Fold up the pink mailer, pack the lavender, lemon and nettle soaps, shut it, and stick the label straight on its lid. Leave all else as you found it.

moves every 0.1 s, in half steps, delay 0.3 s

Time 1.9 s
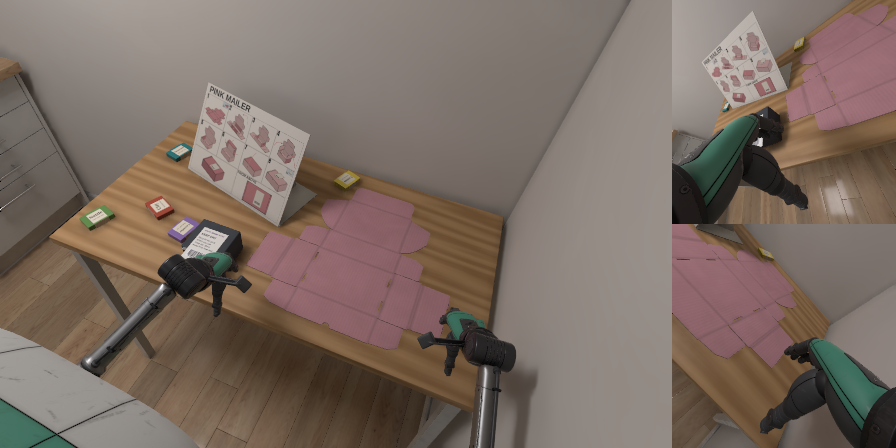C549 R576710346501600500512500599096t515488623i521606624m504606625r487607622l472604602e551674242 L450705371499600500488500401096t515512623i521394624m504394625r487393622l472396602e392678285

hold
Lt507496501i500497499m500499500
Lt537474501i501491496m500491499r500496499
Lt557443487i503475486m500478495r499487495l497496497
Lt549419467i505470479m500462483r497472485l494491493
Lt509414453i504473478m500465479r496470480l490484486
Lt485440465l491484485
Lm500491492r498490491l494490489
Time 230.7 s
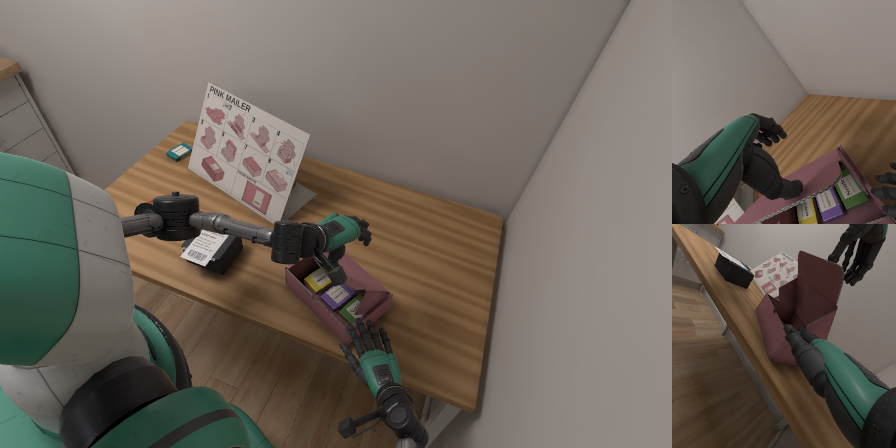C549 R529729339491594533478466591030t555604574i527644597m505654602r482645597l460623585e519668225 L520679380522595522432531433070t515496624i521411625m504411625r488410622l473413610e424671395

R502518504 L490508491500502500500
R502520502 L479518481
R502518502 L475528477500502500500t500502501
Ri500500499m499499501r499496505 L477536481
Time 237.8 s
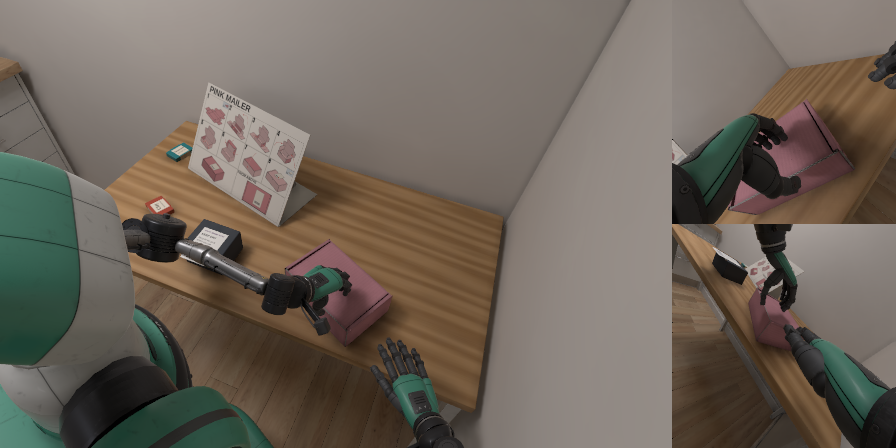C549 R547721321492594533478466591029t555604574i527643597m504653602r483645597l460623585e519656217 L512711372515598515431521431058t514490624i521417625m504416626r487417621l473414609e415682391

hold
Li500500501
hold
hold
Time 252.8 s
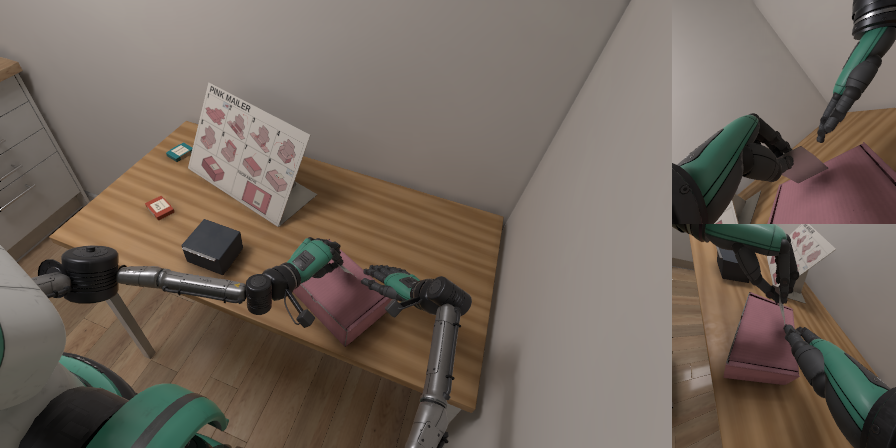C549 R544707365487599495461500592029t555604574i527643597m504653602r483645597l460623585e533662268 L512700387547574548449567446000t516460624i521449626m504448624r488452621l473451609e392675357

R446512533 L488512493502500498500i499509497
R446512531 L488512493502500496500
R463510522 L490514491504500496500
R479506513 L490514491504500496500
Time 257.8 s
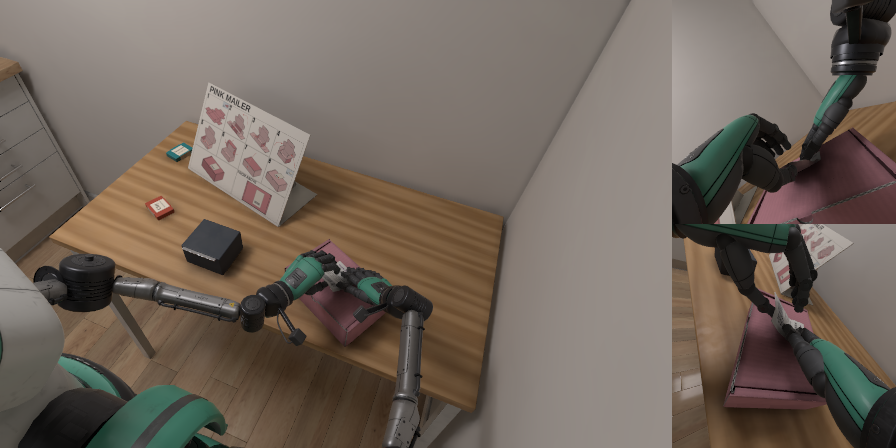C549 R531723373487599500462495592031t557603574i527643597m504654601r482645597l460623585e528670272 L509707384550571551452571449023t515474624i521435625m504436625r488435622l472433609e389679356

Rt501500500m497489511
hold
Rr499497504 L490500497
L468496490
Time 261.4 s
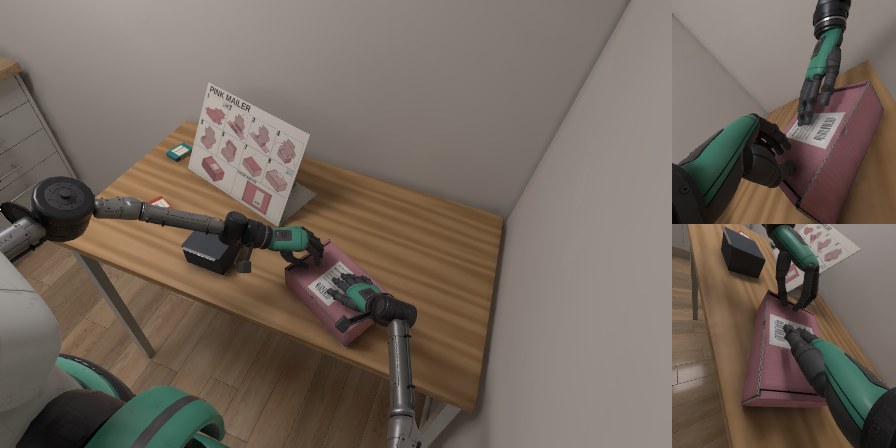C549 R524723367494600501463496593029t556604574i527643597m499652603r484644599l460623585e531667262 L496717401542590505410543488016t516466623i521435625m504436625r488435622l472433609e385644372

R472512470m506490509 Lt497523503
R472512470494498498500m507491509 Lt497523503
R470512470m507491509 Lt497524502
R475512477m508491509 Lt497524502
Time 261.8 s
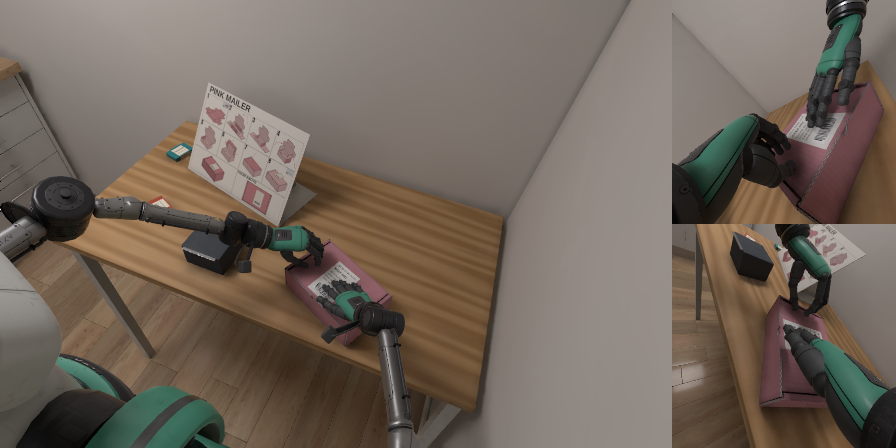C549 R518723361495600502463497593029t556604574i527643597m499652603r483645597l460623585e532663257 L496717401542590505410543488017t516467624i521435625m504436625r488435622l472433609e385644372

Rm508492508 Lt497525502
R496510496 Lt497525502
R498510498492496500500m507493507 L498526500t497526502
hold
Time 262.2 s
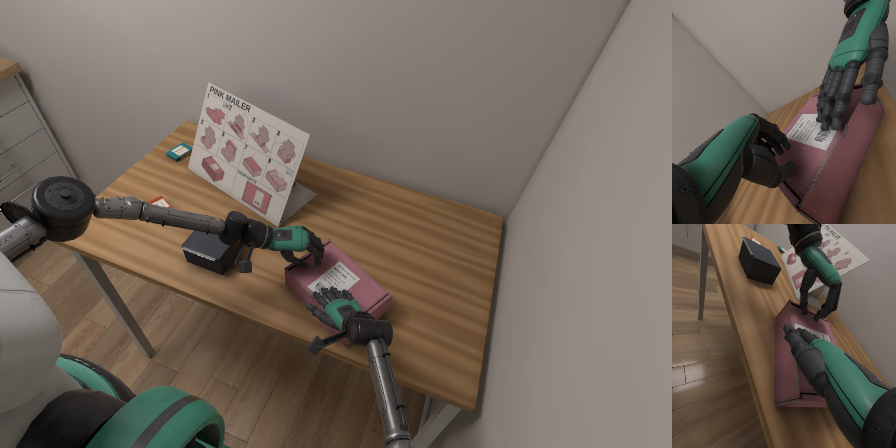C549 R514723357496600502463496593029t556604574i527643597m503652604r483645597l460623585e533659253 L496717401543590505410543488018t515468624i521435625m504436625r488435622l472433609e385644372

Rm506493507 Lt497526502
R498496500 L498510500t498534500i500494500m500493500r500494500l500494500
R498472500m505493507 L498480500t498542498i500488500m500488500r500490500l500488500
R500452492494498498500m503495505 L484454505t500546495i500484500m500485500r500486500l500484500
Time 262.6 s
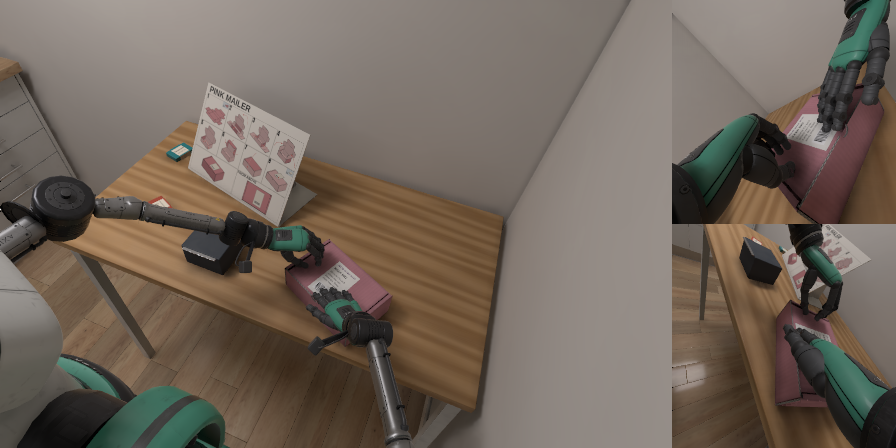C549 R514723357496600502463497593029t556604574i527643597m505652603r483645597l460623585e533659253 L496717401543590505410543488018t515468624i521435625m504436625r488435622l472433609e385644372

R503440478m499501499 L457438510t501535493i500485500m500485500r500488500l501487500
R504440460m495506494 L435436518t502505499r500489500
R505444446m495506493 L425444524t501483503
R505450438 L420454532500500500500t500478504l500498500
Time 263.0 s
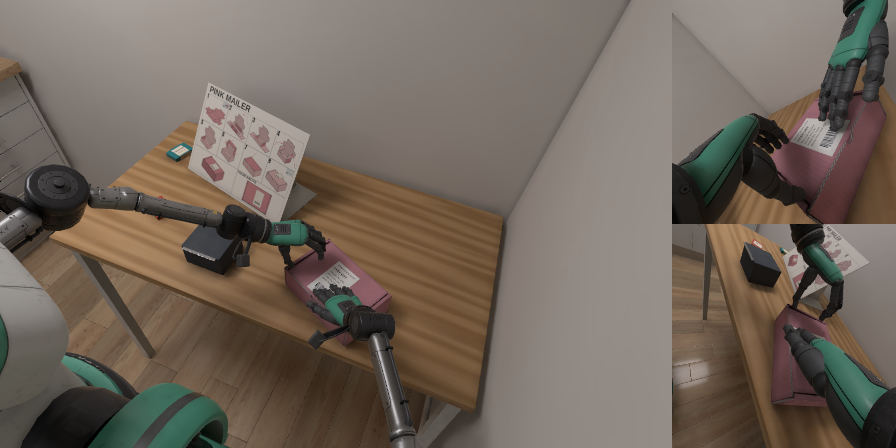C549 R515715355497600499462499593026t556604574i527643597m510647609r483645597l460623585e534654251 L492708402542591505410542488080t514514621i521419625m504419625r488421622l472416610e380636375

R507454436m499502498 L420460538t499484502
R506456434 L418466540t500492500
R506456432 L418468542t500496500
R505466446 L436474531
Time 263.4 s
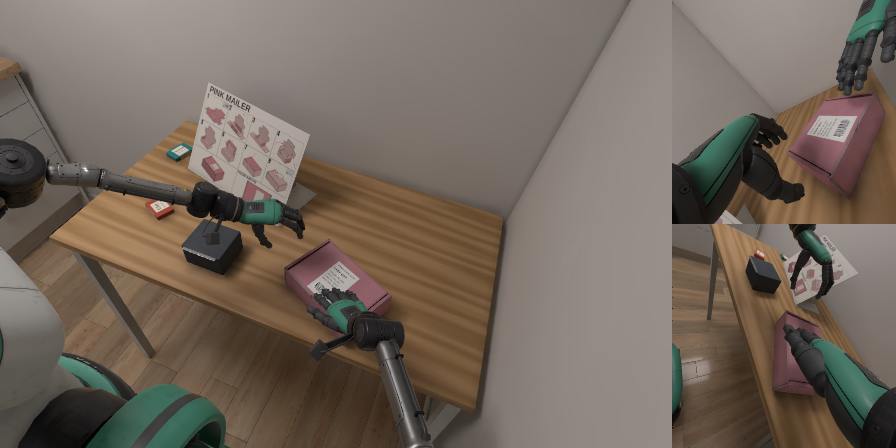C549 R516704342497600499462500592030t556604574i527643597m505653602r483645597l460623585e534630242 L476698409542590506410543488066t515496624i521415625m504414625r488414622l473412609e365626376

R501484474 L469486514
hold
hold
L502502500
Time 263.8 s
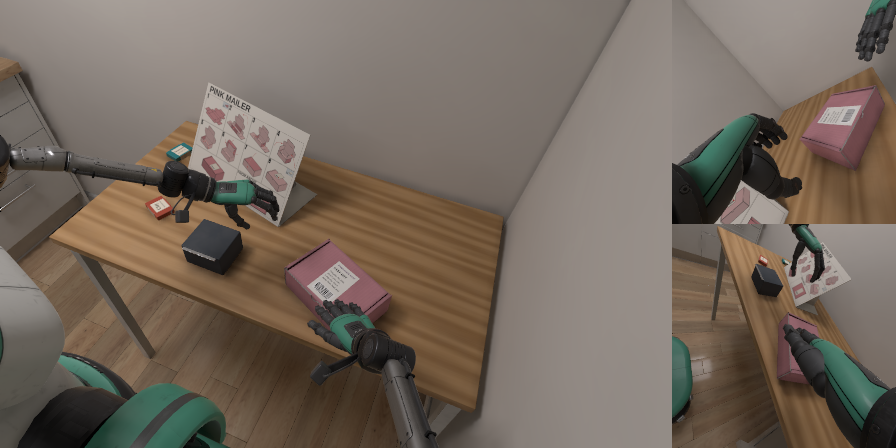C549 R516697332497600499462499592030t556604574i527643597m505653602r482645597l460623585e528613236 L462692415543590506411543488063t515492624i521415625m504414625r488414622l473412609e356620375

R500500500
hold
hold
hold
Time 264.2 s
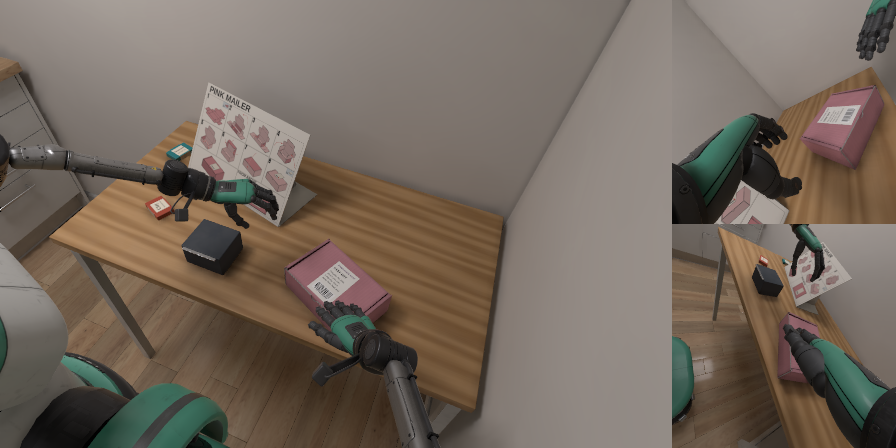C549 R517697332497600499462500592030t556604574i527643597m505653602r482645597l460623585e529613236 L463693415542591505410542488062t515492624i521415625m504414625r488414622l473412609e357620375

L500500498
hold
hold
hold
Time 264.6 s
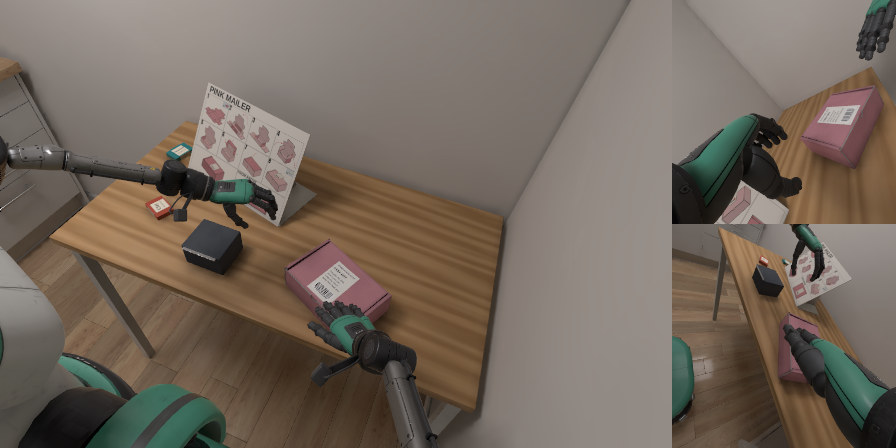C549 R516697332497600499462500592030t556604574i527643597m505653602r482645597l460623585e529613236 L463693415542591505410542488062t515492624i521415625m504414625r488414622l473412609e356620375

hold
hold
hold
hold
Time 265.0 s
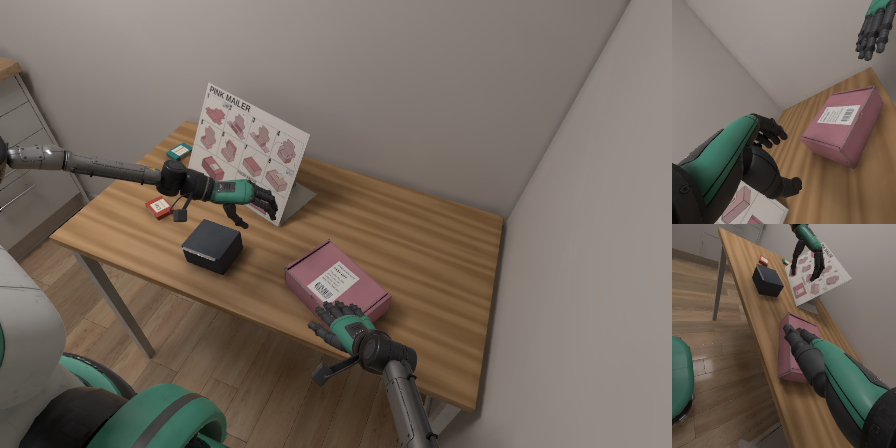C549 R516697332497600499462500592030t556604574i527643597m505653602r482645597l460623585e529613236 L463693415542591505410543488062t515492624i521415625m504414625r488414622l473412609e356620375

hold
hold
hold
hold
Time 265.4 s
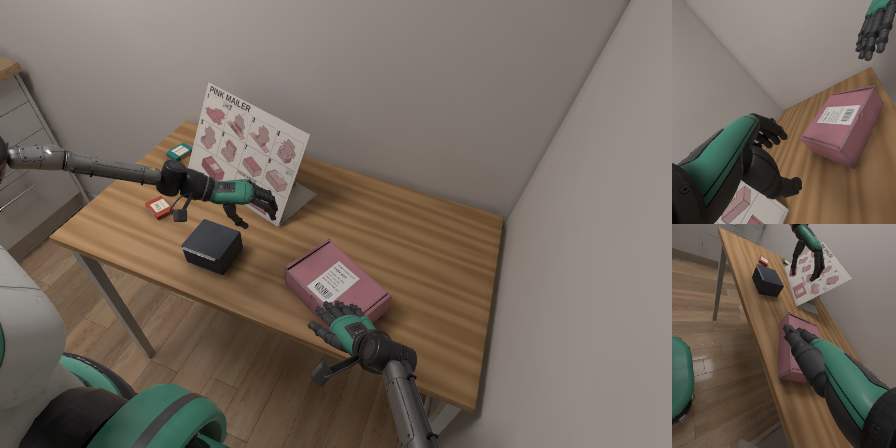C549 R516697332497600499462500592030t556604574i527643597m505653602r482645597l460623585e529613236 L463693415542591505410543488062t515492624i521415625m504414625r488414622l473412609e356620375

done
